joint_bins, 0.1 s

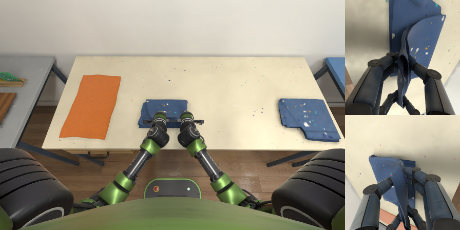R joints -32 -15 105 -47 -41 -125, 478 -69 899, 41 0 -91, -91 0 -41, 1, tips 0 -10 143, 12 8 145, -12 8 145. L joints -34 -14 105 -48 -42 -125, 477 60 898, 41 0 -91, 91 0 41, 0, tips 0 11 145, 12 -6 146, -12 -6 146. Torso joints 738. Base. Head 0 63. Camera 95 0 1724, 45 0 -89, 0 -100 0

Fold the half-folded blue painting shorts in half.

125 126 124 115 130 143 0 128 128 128 128 128 128 128 128 128 124 125 124 112 130 146 0 128 128 128 128 128 128 128 128 128 128 128 128 128 128 128
